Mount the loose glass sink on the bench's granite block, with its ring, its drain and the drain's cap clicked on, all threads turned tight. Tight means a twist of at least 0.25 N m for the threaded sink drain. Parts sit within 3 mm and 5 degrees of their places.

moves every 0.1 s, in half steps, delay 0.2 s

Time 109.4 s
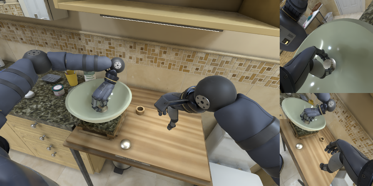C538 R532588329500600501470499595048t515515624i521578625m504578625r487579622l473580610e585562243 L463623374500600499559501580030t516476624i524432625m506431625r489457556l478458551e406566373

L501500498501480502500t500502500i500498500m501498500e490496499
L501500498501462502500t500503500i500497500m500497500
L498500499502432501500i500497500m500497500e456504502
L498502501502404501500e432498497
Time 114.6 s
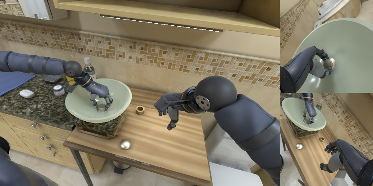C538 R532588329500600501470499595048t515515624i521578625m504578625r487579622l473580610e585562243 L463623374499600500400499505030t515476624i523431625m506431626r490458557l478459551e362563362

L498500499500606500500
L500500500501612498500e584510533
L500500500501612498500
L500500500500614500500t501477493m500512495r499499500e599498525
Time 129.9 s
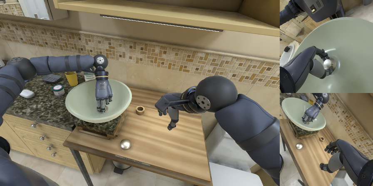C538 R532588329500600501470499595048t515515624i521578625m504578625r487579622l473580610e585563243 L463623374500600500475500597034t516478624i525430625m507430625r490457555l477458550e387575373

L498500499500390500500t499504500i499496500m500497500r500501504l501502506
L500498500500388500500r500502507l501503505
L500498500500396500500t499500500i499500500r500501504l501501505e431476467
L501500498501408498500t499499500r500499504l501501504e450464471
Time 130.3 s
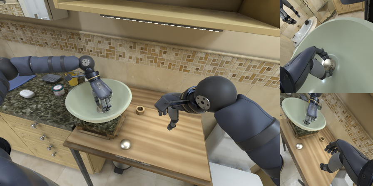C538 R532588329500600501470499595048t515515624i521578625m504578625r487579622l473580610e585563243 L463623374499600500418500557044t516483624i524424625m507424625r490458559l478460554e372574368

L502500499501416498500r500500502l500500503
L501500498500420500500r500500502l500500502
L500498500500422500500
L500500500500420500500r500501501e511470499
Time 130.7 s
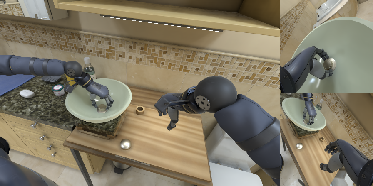C538 R532588329500600501470499595048t515515624i521578625m504578625r487579622l473580610e585562243 L463623374500600500400500494043t515482624i524424625m507425625r490459564l478461559e361568362

L502500501500418500500r500501501
L501498502500416500500
L501500502500410500500r500500501
L501500502500400500500r500500501e581472530
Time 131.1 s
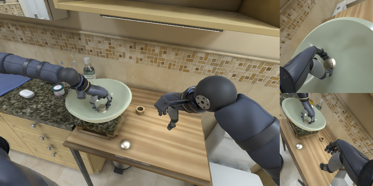C538 R532588329500600501470499595048t515515624i521578625m504578625r487579622l473580610e585562243 L463623374500600500420500440043t515482624i524424625m507425625r490459565l478461560e362563362

L502500501500392500500
L502498501500388500500e617472528
L502500501499386502500
L500500500499386502500e616478511
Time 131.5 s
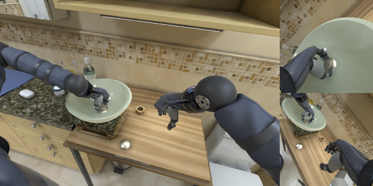C538 R532588329500600501470499595048t515515624i521578625m504578625r487579622l473580610e585562243 L463623374501600499480500402043t515482624i524424625m507425625r490460566l478461560e377558368

L498502499499386504500e611454493
L498500499499386504500e604438479
L501498498499394502500e585440473
L501498498500408500500e563464479
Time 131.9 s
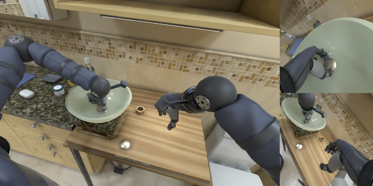C538 R532589329500600501470499595048t515515624i521578625m504578625r487579622l473580610e585562243 L463623375500600500559500419043t515482624i524424625m507425625r490460566l478461560e400552370

L500498500498436499500e535482487
L498500501498470499500
L498500501
hold
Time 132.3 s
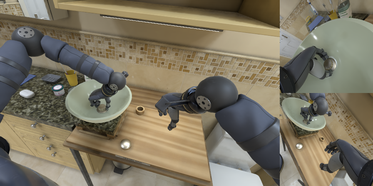C538 R532588329500600501470499595048t515515624i521578625m504578625r487579622l473580610e585562243 L463623374500600500593500464043t515482624i524424625m507425625r490460566l478461560e414544366

hold
L502500499500504500500t500495500i500505500m500505500
L500500500500506500500
L500500500500506500500t500495500i500505500m500505500
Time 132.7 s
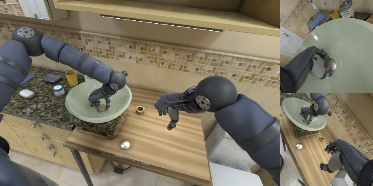C538 R532588329500600501470499595048t515515624i521578625m504578625r487579622l473580610e585562243 L463623374500600500594500465043t515482624i524424625m507425625r490460566l478461560e414544366

L500500500500510500500t500499500i500505500m500505500
L500500500500522500500t500492499m500504499
L500500500500536500500t502476493i499510497m499511496r500500497l501500498
L500500500500564500500t503462485i498517494m499517492
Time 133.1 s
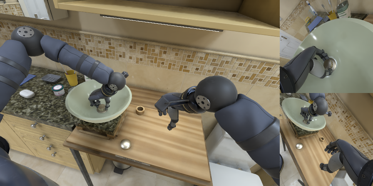C538 R532588329500600501470499595048t515515624i521578625m504578625r487579622l473580610e585562243 L463623374500600500591500458033t516479625i524431626m507430626r490460566l478461560e414543366

L499500502500590500500r500500497l501500497e451484496
L499498502500604500500t500465487i498518495m500517493r500500497
L501498502501608498500t496467488i498517495m501516494r500500497l501500497e418492496
L503498503501608498500t491470489m501513495r500500497
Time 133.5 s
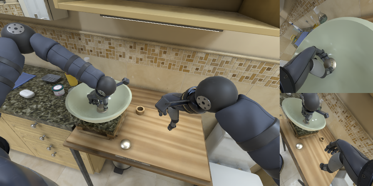C538 R532588329500600501470499595048t515515624i521578625m504578625r487579622l473580610e585562243 L463623374500600499558500419028t522475624i523431625m505433624r490460563l479461557e408541365

L504500501500608500500t487475491i499513496m501511496r500500497l500500498e395512494
L499500498500608500500t483482494i500508498m501508497l500500498
L493500496500608500500t483488496i500502500m501506498r500499497l500499498e384530482
L488500499501602498500t485494498i500497501m501505499l500499498e396530478
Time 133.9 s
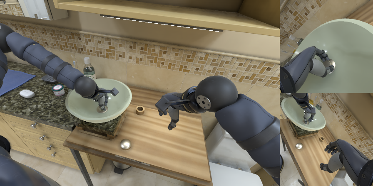C538 R532589329500600501470499595048t515515624i521578625m504578625r487579622l473580610e585562243 L465623375499600499484499401021t526471623i523437624m505433624r490460559l479461554e390542365

L483498501501594498500t490500500m500504499e411528476
R493498502498500499500 L482498505500582500500t489504501i500496501m500503500r499499499l500499499e435520479
L483500508498572499500t488508502m500502499r499498500l500499500
L487500509498568499500t487510502i500498500r500499501l500499501e466528494
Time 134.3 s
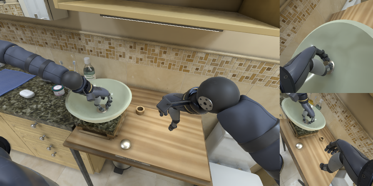C538 R533588328500600501470499595048t515515624i521578625m504578625r487579622l473580610e585562243 L465623373499600500423500436014t528463621i523436624m506432625r490459557l479460552e371547361

L491500510501566498500t487509502i500498500m500502499r500500503l500500502e469556505
L498502508499568498500t491499500m500504499l501501502e481572515
L498502506498568499500t496488497i500503499m500506498e492578519
L499502502498574501500t501477493i499509498m500509497e508580523
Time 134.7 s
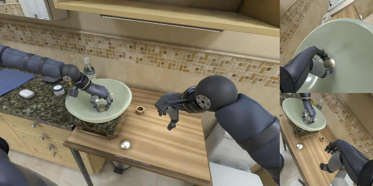C538 R532588329500600500470500595048t515515624i521578625m504578625r487579622l473580610e585562244 L463623374500600501402500481031t521476624i524431625m506430626r490458559l478459553e363554360

R503500497 L500502500498586501500t502469489i498514497m500512496r500500498l500499499
L501502498498598501500t499469488i498515496m500513495l500499498
L501500498498606499500t495473490r500499497
L501500498498602499500t491477492m500511496l500499498
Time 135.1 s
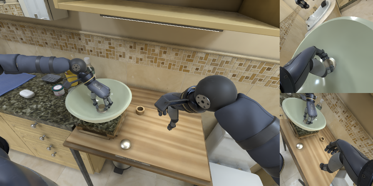C538 R532588329500600500470500595048t515515624i521578625m504578625r487579622l473580610e585562243 L463623374499600501407499537025t528472623i523431625m505432625r490458559l479459553e365569364

R499500502 L499498502498584499500t489482495i499512497m500510497
L501498504498562499500t487488497i499507498
L505498506499532502500t486494499i500503499m501507498
L505498506499510502500t486501501i500501500m501505499r500499499
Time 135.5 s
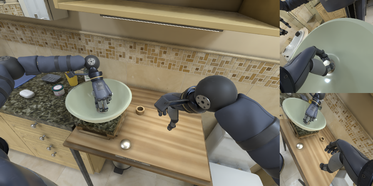C538 R531588329500600500470500595048t515515624i521578625m504578625r487579622l473580610e585562243 L462624373501600500450500587015t531464621i523436624m505433625r490457556l478458551e378574371

Lt485504501i500499500m501503499
Lt486507502i500498501m500502500
L508500509t489507502i500498501r500500501l500500501
L508500509502496501500t489508502i501495501m500499500r500502502l501502502e504492501
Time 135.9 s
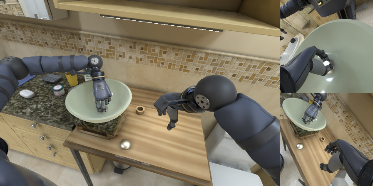C538 R531588329500600500470500595048t515515624i521578625m504578625r487579622l473580610e585562244 L462623373500600500458500591015t530464622i523436624m506433625r490457556l478458551e382574372

L508500507500488500500t490511501i501492500m501495499r500503507l501503504e496492499
L507500506500476500500t491512501i501491500m500493499r500502505l501502507e485496495
L503502503500456500500t490507500i500494500m500494500e467500490
L500500500500426500500t493504500r500500502
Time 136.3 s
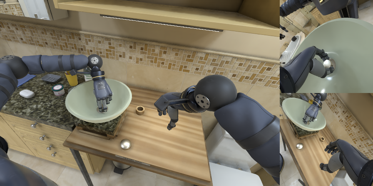C538 R532588329500600500470500595048t515515624i521578625m504578625r487579622l473580610e585561243 L463623374500600500453500588035t522478624i524429625m506429625r490459560l479461554e381573372

L497498497500404500500t496501500m500499500r500500502l500500502e422482469
L497498497500398500500r500500502
L500498500500402500500t501499500r500500502e443468468
L502500501501412498500r500500502
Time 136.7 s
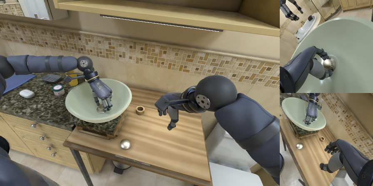C538 R532588329500600500470500595048t515515624i521578625m504578625r487579622l473580610e585562243 L463624374499600500413499550044t514483624i524424625m506424625r490459564l479461559e370572368

L502500499501422498500
L501500498498426499500e489468486
L500498500498424499500
L500500500500424500500e505500504
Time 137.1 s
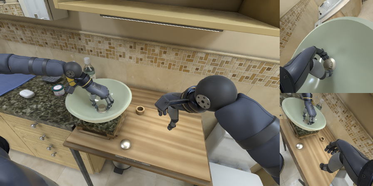C538 R532588329500600500470500595048t515515624i521578625m504578625r487579622l473580610e585562244 L463624374500600500401500490043t515482624i524424625m506424625r490460566l479461560e361566362

L502500501500422500500e520530516
L501500502500412500500e538542528
L501500502500402500500
L501498502500410500500
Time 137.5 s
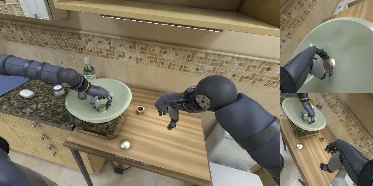C538 R532588329500600500470500595048t515515624i521578625m504578625r487579622l473580610e585562244 L463623374500600499421499438043t515482624i524424625m506424625r490460566l479461560e362565363

L502498501502430501500
L500500500502458501500
hold
hold
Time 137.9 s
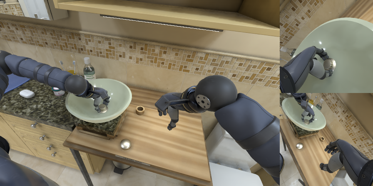C538 R532588329500600500470500595048t515515624i521578625m504578625r487579622l473580610e585562244 L463623374501600500468500405043t515482624i524424625m506424625r490460566l479461560e375567369

hold
L500500500499502502500t500497500i500503500m500503500
L502500499499504502500t500489500i500511500m500511500
L502500501500506500500t500489500i500512500m500511500
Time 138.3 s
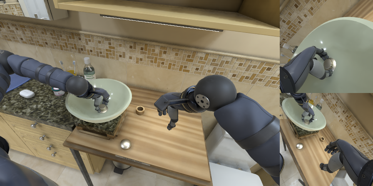C538 R532588329500600500470500595048t515515624i521578625m504578625r487579622l473580610e585562244 L463623374501600500471500404043t515482624i524424625m506424625r490460566l479461560e377567369

L500498500500510500500t500498500i500501500m500500499
L498500499500522500500t502481495i499505498m500505497r500500498l500500498
L498500499500536500500t503465487i498513495m500513494r500500497
L500500500498562499500t504459481i497519493m499518492l501500497
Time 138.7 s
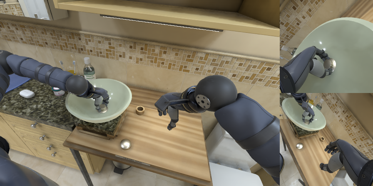C538 R532588329500600500470500595048t515515624i521578625m504578625r487579622l473580610e585562244 L463623374500600500467500406032t515478625i524431626m506430626r490460566l479461560e376567369

L500500500498584499500t502461482i498520493r500500497
L500498500499590498500t499459481i498523492m500520492r500500497l501499497e442508470
L502498499499588498500t493461482i498524492m501519493
L504498495501588498500t488462483i498525492m502517494r500500497l500500498
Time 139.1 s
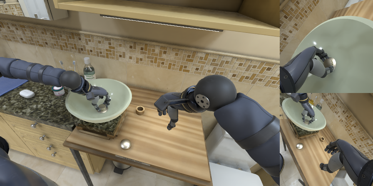C538 R531588329500600500470500595048t515515624i521578625m504578625r487579622l473580610e585562244 L462624374499600499426499433026t526473623i523430625m504433623r490460562l479461556e365570365

L502498494501586498500t485462482m502517493l500500498
L498498501500580500500t485464483i498520493m502518492r499499497l500500498
L496498507498568499500t484468484i497513495l500499498
L497498512499552498500t493471487m500516494
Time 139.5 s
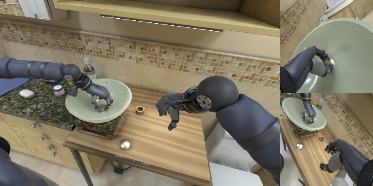C538 R532588328500600500470500595048t515515624i521578625m504578625r487579622l473580610e585562244 L464624373500600500401500487018t527468623i524438624m505433624r491460559l479460553e360572362

L497496516501528498500t493476489i498507497m499514494r500499499l500499499
Lt492479491i499506498m500513495l500499499
Lt491483492i499506498m501512495r500499499
Lt490484494i499505499r500499499
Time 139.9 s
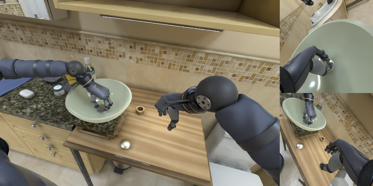C538 R532588328500600500470500595048t515515624i521578625m504578625r487579622l473580610e585562243 L463624372501600499402501518011t529462621i523440623m505433624r490458557l478459552e362575364

Lt492486495i499505499m500511496r500499500
Lt490496499i499499500m500505498r500500503l501501502
Lt488511502i500490501m500497500r500501504l501501503
Lt487518503i500487502m500493501r500502508l500502505
Lt485520503i501488502m500493501r500501504l500501503
Lt484515502i500494501
